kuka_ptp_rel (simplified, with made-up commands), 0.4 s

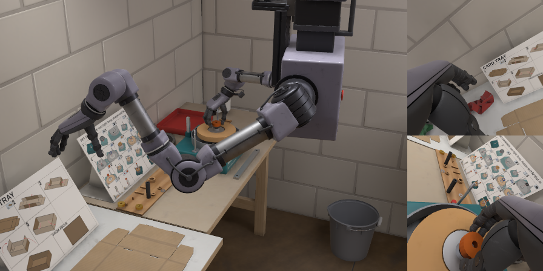R joints 8 56 68 88 -66 -62, 439 -606 175, 0 -1 -100, 81 59 0, 44, tips 15 17 124, 23 76 125, 5 76 125, -11 40 66, -27 38 59. L joints 54 27 96 28 -112 3, 593 425 527, 0 0 -100, -100 0 0, 96, tips 15 12 123, 26 -105 124, 5 -106 125, -16 -106 122, -40 -102 103. Torso joints 663. Base. Camera -55 1637 1202, 22 -88 -43, -97 -23 -1

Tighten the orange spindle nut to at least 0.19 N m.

R: PTP_REL {A1 1.20, A2 -0.39, A3 -1.14, A4 -0.15, A5 -1.57, A6 -2.02}
R: GRIP(43.2)
R: SET_thumb({thumb_x 0.0, thumb_y 1.4, thumb_z 0.0})
R: SET_index({index_x 0.1, index_y -1.6, index_z 0.0})
